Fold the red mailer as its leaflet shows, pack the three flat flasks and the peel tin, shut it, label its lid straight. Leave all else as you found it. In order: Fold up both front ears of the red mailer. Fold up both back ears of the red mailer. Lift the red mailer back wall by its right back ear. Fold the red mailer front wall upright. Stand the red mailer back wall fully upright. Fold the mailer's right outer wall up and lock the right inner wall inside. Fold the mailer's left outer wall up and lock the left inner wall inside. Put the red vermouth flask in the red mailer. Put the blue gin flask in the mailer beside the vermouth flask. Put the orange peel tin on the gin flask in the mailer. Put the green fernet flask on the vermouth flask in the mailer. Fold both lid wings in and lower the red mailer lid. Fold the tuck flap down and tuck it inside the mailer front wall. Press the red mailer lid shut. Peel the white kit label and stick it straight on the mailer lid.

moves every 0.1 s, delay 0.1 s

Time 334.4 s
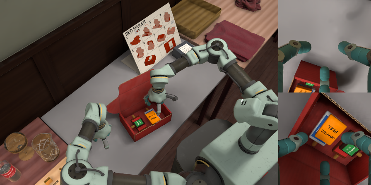C553 R524763427500600500427500432061t500461647i533519646m467520647e588687450 L456757376500600500401500516051t500533647i529483646m471483647e452681307

R532488521500465500500 L505491516500536500500
R532489521500464500500 L505491516500536500500
R531490520500464499500 L506491516500536500500
R531490520500463499500 L504491515501535500500
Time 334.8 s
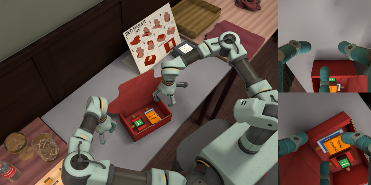C553 R536759435500600500470500405061t500461647i533519646m467520647e601682454 L457754383500600500423500563051t500533647i529483646m471483647e453678313

R531490520501463500500 L504491515502535499500
R531489520500463500500 L500490514504534497500
R531490519500463500500 L497490514506534495500
R530489520500463500500 L493490513509532492500
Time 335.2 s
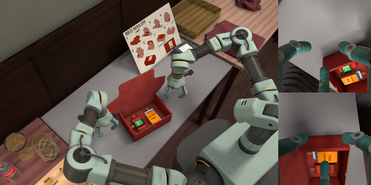C553 R546756442500600500511500401061t500461647i533519646m467520647e614678456 L457751388504600503452499588051t500533647i529483646m471483647e454677316

R529490520500464500500 L491490512512531490500
R525489520500464502500 L489490511514531489500
R519490518498465505500 L488489511516531489500
R511489518497466510500 L488490512517530490500
